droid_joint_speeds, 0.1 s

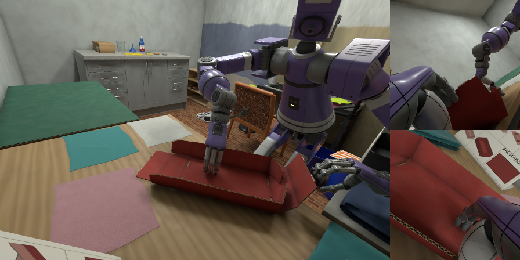R joints 109 24 -96 93 57 -51 38, 552 38 20, -2 -2 -100, 75 66 -3, 85, tips 15 -4 124, 21 96 126, 4 96 126, -13 97 122. L joints -3 45 27 107 142 -55 -93, 396 301 75, 52 -59 -61, -40 46 -79, 55, tips 15 -12 124, 21 -82 125, 4 -82 125, -12 -83 122. Torso joints 373. Base. Camera 934 393 406, -54 -70 -46, -81 57 8

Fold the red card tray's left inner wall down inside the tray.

[0.00, 0.00, 0.00, 0.01, -0.01, 0.00, 0.01, 0.11, 0.000, 0.000, 0.000, 0.000, 0.000, 0.000, 0.000, 0.000, 0.000, 0.000, 0.000, 0.000, 0.09, 0.02, -0.15, 0.03, -0.03, 0.13, 0.00, 0.43, 0.000, 0.000, 0.000, 0.000, 0.000, 0.000, 0.000, 0.000, 0.000, 0.000, 0.000, 0.000, 0.000, 0.000, 0.000, 0.00]
